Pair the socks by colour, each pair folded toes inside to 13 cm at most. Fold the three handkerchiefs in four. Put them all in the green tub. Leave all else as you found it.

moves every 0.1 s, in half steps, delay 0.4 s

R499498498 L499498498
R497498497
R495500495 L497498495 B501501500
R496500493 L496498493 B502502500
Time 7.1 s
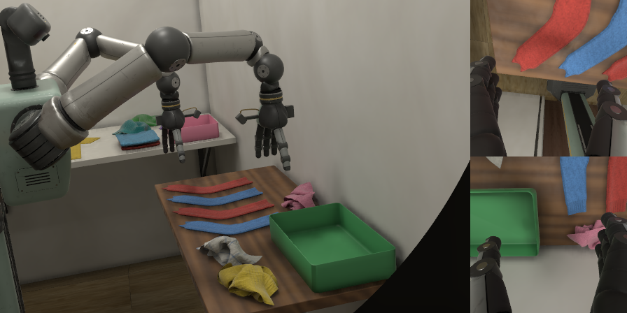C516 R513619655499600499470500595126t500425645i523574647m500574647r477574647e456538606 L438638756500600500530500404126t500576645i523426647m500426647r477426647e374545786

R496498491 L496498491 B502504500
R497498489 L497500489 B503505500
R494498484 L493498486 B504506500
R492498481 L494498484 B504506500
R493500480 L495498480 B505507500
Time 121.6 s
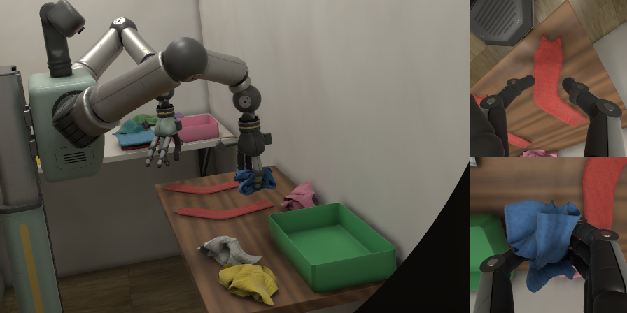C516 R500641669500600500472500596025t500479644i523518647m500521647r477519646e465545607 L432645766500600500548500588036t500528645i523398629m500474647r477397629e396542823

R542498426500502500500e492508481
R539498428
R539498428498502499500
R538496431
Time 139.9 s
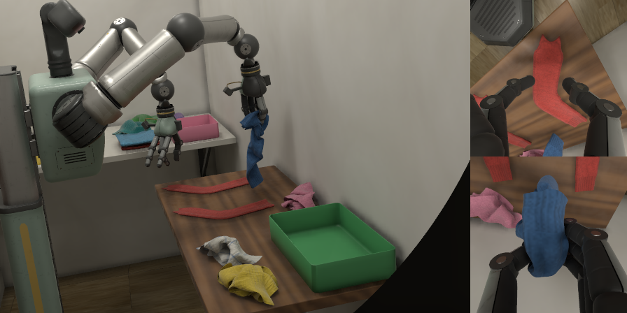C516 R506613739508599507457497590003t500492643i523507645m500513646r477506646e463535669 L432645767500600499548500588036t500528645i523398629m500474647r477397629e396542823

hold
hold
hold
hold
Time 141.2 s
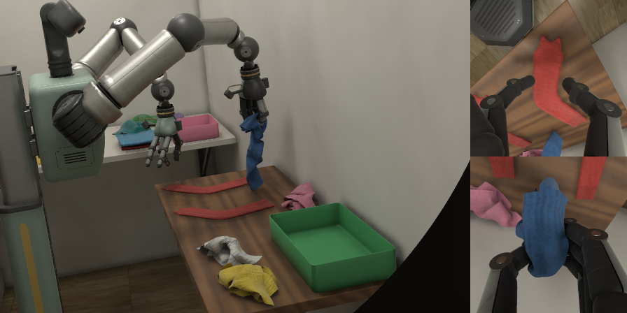C516 R505616739507600506442499581003t500492643i523507645m500513646r477506646e463535669 L432645767500600499548500588036t500528645i523398629m500474647r477397629e396542823

R483518494498490501500
R482522491
R480524489499500502500
R477526486498500501500
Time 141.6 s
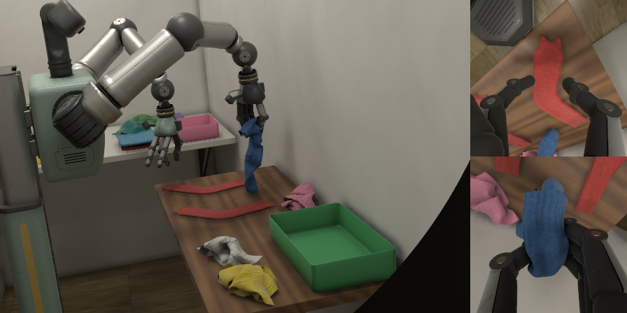C516 R502620738505600505428501569003t500492643i523507645m500513646r477506646e462534669 L432645767500600499548500588036t500528645i523398629m500474647r477397629e396542823

R473526485498500501500
R471528486
R471528484499500502500
R472530482497500503500
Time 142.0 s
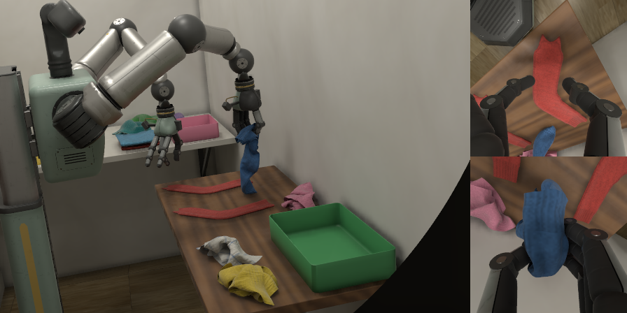C516 R498625736504600504426501568003t500492643i523507645m500513646r477506646e464536666 L432645767500600499548500588036t500528645i523398629m500474647r477397629e396542823

R469530484i500499500
R469530484498500501500
R467528483
R467528485499500502500
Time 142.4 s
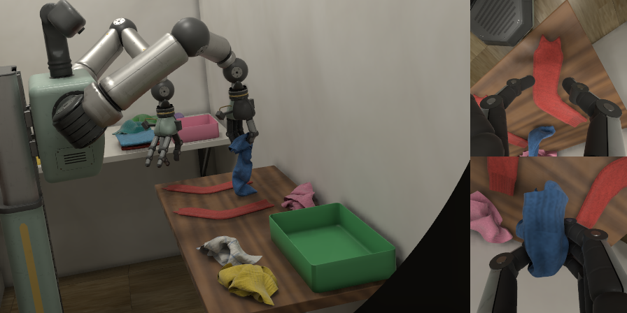C516 R491632733503600502426501568003t500492643i523507645m500513646r477506646e466538663 L432645767500600499548500588036t500528645i523398629m500474647r477397629e396542823

R469528486497500503500e506510500
R472526487497504503500e504508501
R473524491499506502500
R473524491500510500500
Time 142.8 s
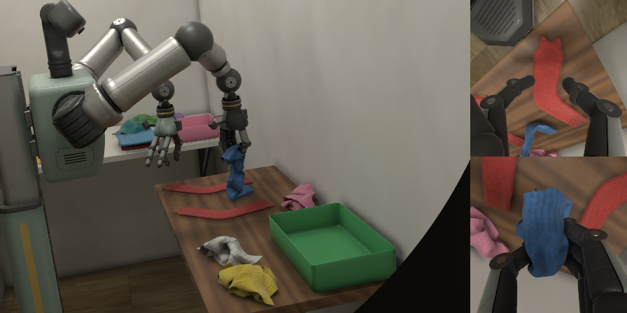C516 R486638730502600501426501568003t500492643i523507646m500513646r477506646e469541661 L432645767500600499548500588036t500528645i523398629m500474647r477397629e396542823

R473522491500512500500
R475520492500514500500
R475518492500514500500
R477518494500514500500
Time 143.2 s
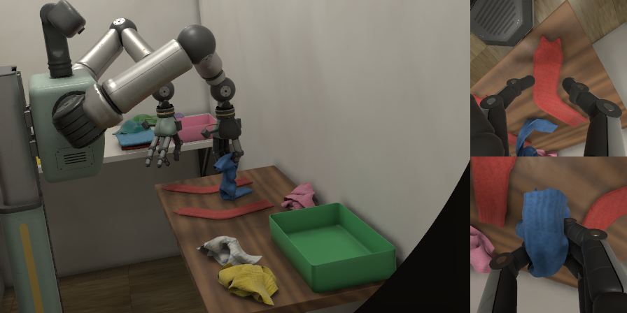C516 R480644729501600500430501571003t500492643i523507646m500513646r477506646e470543660 L432645767500600499548500588036t500528645i523398629m500474647r477397629e396542823

R477518494500512500500
R479518494500512500500
R479516494500512500500
R481514495500512500500
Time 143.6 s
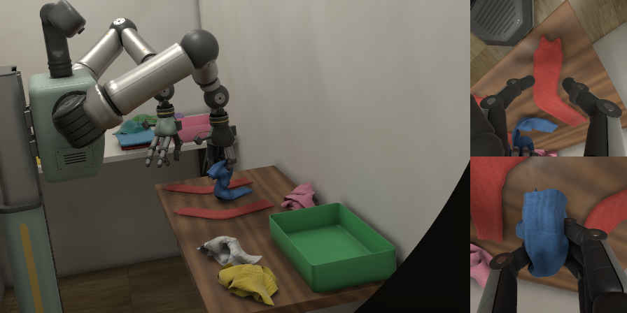C516 R475648727501600500437501578003t500492643i523507646m500513646r477506646e471546660 L432645767500600499548500588036t500528645i523398629m500474647r477397629e396542823

R482512497500510500500
R482512497502510501500
R482512497502510501500
R485510496500508500500
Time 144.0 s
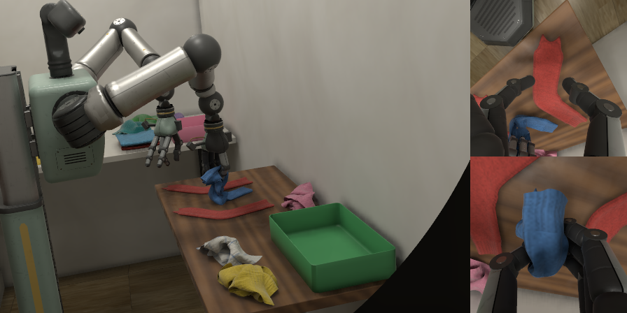C516 R470652727501600499445501584003t500492643i523506646m500513646r477506646e472548660 L432645767500600499548500588036t500528645i523398629m500474647r477397629e396542823

R486508496500506500500
R488506499500506500500
R490506499500506500500
hold
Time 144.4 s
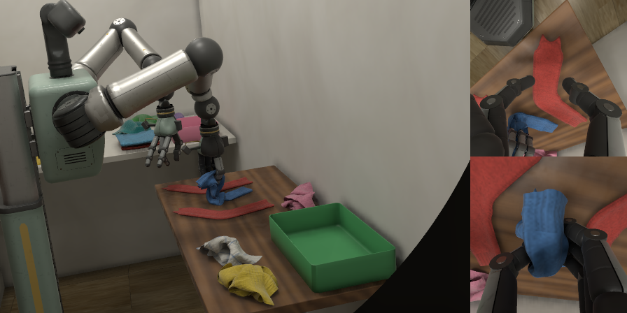C516 R467655726501600500450501587003t500492643i523506646m500513646r477506646e473551660 L432645767500600499548500588036t500528645i523398629m500474647r477397629e396542823

Rt500503499
hold
Rm500495499
Ri500499500
